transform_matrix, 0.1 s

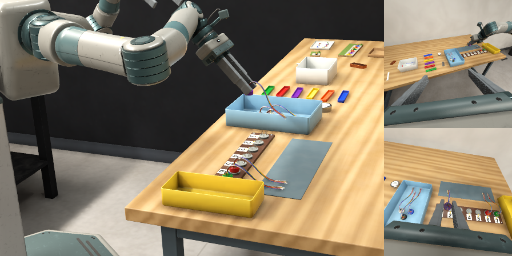R 509 -572 962, 39 -55 -73, -81 -58 0, 24. L 565 -4 1121, 27 -80 -54, -92 -38 11, 128. Camera -454 -1968 1492, 45 82 -35, 86 -50 -5
right matrix: 0.428 -0.813 0.394 0.509 -0.597 -0.582 -0.553 -0.572 0.679 0.001 -0.734 0.962; gripper: 0.024
left matrix: 0.296 -0.916 0.270 0.565 -0.461 -0.385 -0.799 -0.004 0.836 0.112 -0.537 1.121; gripper: 0.128

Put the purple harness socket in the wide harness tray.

right matrix: 0.423 -0.819 0.388 0.552 -0.601 -0.574 -0.557 -0.524 0.679 0.002 -0.734 0.963; gripper: 0.000
left matrix: 0.295 -0.917 0.270 0.565 -0.460 -0.384 -0.801 -0.004 0.837 0.112 -0.535 1.121
